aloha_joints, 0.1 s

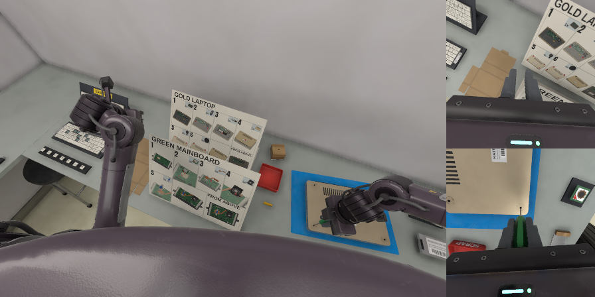R joints 47 80 -92 117 -51 -25 27, 282 -338 121, 0 0 -100, -100 -2 0, 17. L joints 4 9 0 122 67 -95 122, 494 330 329, 56 6 -83, 10 -99 0, 14. Torso joints 916. Base. Camera 122 5 812, 52 5 -85, 9 -100 0
[0.070, 0.164, 0.003, 2.136, 1.171, -1.663, 2.134, 0.13, 0.825, 1.400, -1.602, 2.036, -0.896, -0.431, 0.470, 0.15, 0.916, 0.000, 0.000, 0.000]

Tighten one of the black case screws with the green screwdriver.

[0.071, 0.167, 0.001, 2.136, 1.171, -1.664, 2.136, 0.13, 0.785, 1.397, -1.563, 2.032, -0.900, -0.433, 0.989, 0.00, 0.916, 0.000, 0.000, 0.000]
